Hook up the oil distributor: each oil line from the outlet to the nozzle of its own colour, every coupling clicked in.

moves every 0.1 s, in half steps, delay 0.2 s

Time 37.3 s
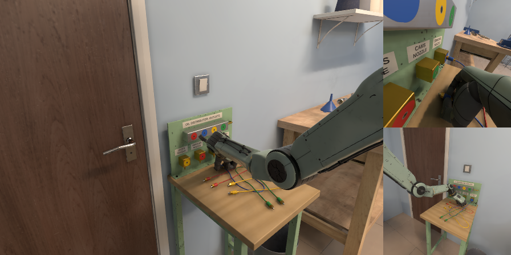C520 R531638484478593530581500558000t522543626i525570628m508552585r487548576e558572370

Rt500499500i500499499m500500496r500501497
Rt500498500i500500499m500500496r500501497
Rt500498500i500501500r500501497
Rt500501500i500499500m500501500r500501499
Rt501504499i501497499m500501500r500501499
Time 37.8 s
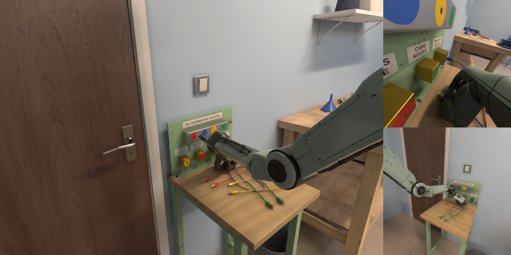C520 R531638484478593530581500558000t522542627i524570629m508552579r487549571e559572370

Rt500502500i500499500m500501499r500501499
Rt500504499i500497499m500501498r500501498
hold
Rr500501499
Rm500500499
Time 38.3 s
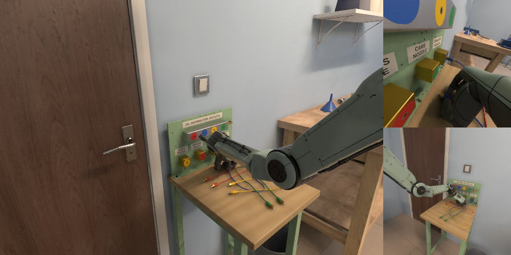C520 R531638484478593530581500558000t522542627i524570629m508554577r487551569e559572370

hold
hold
Rt501503499
hold
hold
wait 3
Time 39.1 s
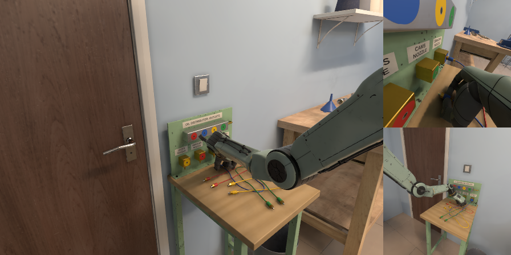C520 R531638484478593530581500558000t523543628i524570629m508554576r486552568e558572370

R513492485
R522480468
R523460461499500501500t500504499i500496499
R516440462497500503500t501505498i501495498
R501424472496502504500t501506498i501494498
R485412481496502507500t501507497i501493497
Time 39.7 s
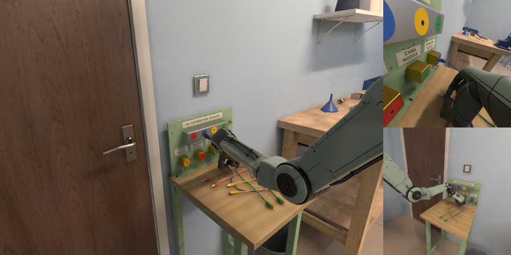C520 R535632478478593530582501558000t522543628i524570630m508554576r486552568e562578363

R475404488496502507500t501508496i502492496
R472404488493502507500t501509496i502491496
R469404485493504507500
R464410485493504510500t501510496i501490495
R453426495491504511500
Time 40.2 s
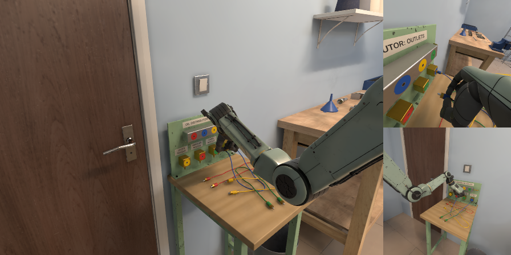C520 R530607472473592527583508556000t522544628i525570630m508554576r486552568e561578363

R449446510491502508500
R457474522
R471496525497500503500
R485502517
hold
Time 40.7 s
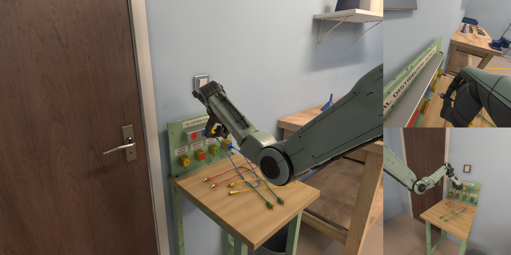C520 R518594474467592522583517553000t522544628i524570630m508554576r486552568e554570371

hold
hold
hold
R496498507497490497500
R491496514496484496500
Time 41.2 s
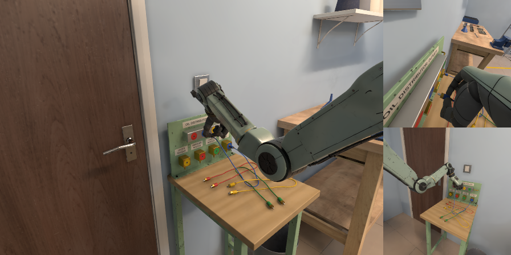C520 R517594475466592522583518553000t522544628i524570630m508554576r486552568e553568373

R491496514497488497500
R493500510
R493500507
R493498507
R494498506
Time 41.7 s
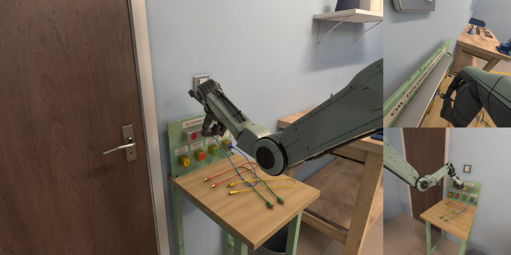C520 R515593478467593517579517559000t522544628i524570630m508554576r486552568e552565375

R496500507
R493498507
R491498508
hold
hold
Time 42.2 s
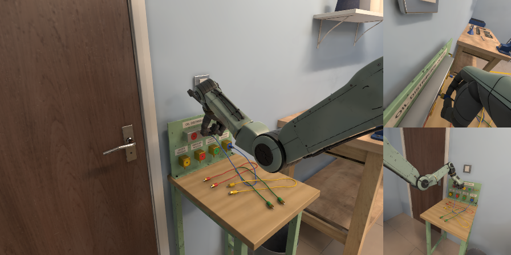C520 R514593479467593517579517559000t521544628i524570630m508554576r486552568e551564377

hold
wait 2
R493498504t505516492i504483490m500500501
R491498503t506525485i506476483
R490498504i506475483
Rt506525484i506474482
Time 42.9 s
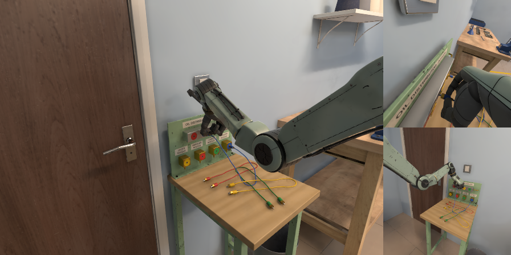C520 R514593479467593517579517559000t521544628i524570630m508554576r486552568e551564377

R487496507m500500499
R484496510
R480494514
R477494516
R473492518
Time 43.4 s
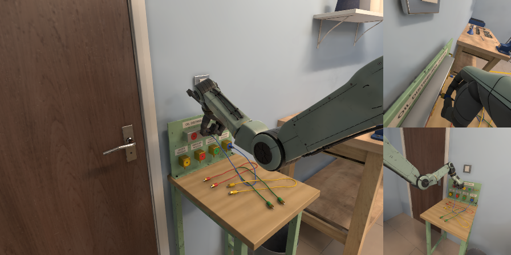C520 R514593479467593517579517558000t521545628i524570631m508554576r486552568e551563377

R468492519
R470492521
hold
R476492509
hold
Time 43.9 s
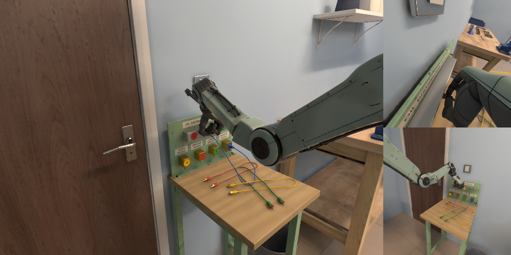C520 R512593481467593517580518558000t519546627i524571631m508554576r486552568e549560379

R481492509
R484492507
R489494503
R493494498
R496496496
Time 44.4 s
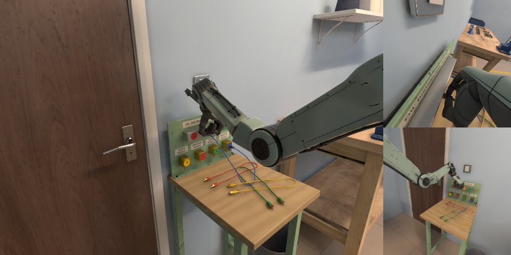C520 R512593481467593517580517558000t519546627i524571631m508554576r486552568e549561379

R496496496
R496496496
hold
R499496496
Rt505524484i506474482
hold
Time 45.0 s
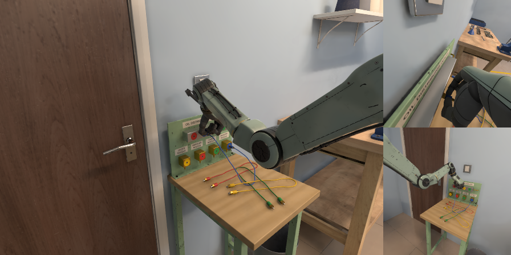C520 R512593481467593517579517559000t521545628i524570631m508554576r486552568e550562378

R497496497t503519488i504479487
R496496498t501507497i501492497
Rt500499500i499500500
Ri499500500
Rt501499500i500501500
Rt500499500i500500499
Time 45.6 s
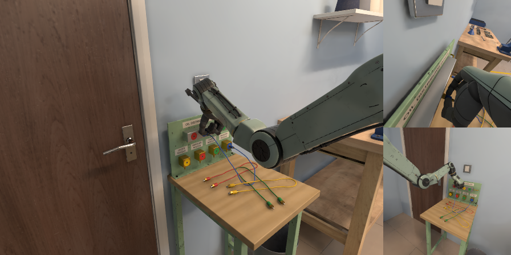C520 R512593481467593517579517559000t520545628i524572632m508554576r486552568e550562378

R499498496t500497500i500502499
R505482487t501493500i500505498m500499504r500499503
R509468475500496500500t501492500i500506498m500499507r500499506
R503468451503484500500m500500507r500499506
R492482431503470500500i500501500m500500507r500499506
